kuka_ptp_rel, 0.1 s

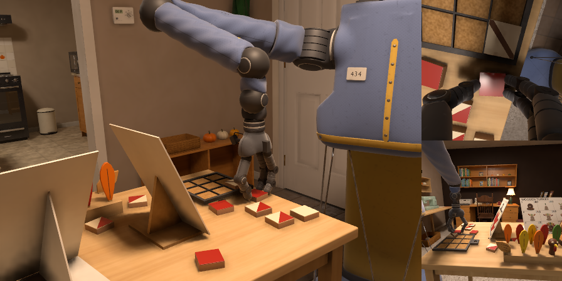R joints 112 43 -122 136 -67 0 7, 528 -208 25, -2 0 -100, -99 15 1, 46, tips 0 -34 176, 15 34 178, -15 34 178. Torso joints 563. Camera 1443 356 435, -76 -60 -23, -61 79 -4

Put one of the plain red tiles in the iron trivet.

PTP_REL {A1 0.77, A2 0.18, A3 0.47, A4 0.30, A5 -0.42, A6 0.95, A7 0.24}
GRIP(30.7)
SET_index({index_x 0.0, index_y 1.0, index_z 0.0})
SET_middle({middle_x 0.0, middle_y 1.0, middle_z 0.0})
